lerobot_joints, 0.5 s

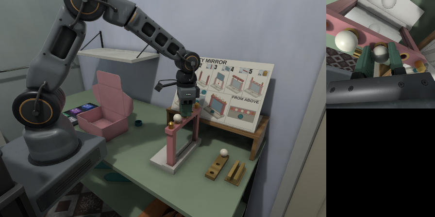R joints 50 26 101 0 53 14, 359 -351 213, 0 0 -100, 89 45 0, 29. Torso joints 525. Base. Camera -261 -525 523, 83 36 -42, 39 -92 -1
{"j1.pos": 49.6, "j2.pos": 25.9, "j3.pos": 101.1, "j4.pos": 0.1, "j5.pos": 52.7, "j6.pos": 13.8, "grip.pos": 31, "t1.pos": 524.7, "forward.pos": 0.0, "left.pos": 0.0, "turn_left.pos": 0.0}

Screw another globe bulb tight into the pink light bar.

{"j1.pos": 49.5, "j2.pos": 26.0, "j3.pos": 101.1, "j4.pos": -0.3, "j5.pos": 52.7, "j6.pos": 78.3, "grip.pos": 29, "t1.pos": 524.7, "forward.pos": 0.0, "left.pos": 0.0, "turn_left.pos": 0.0}
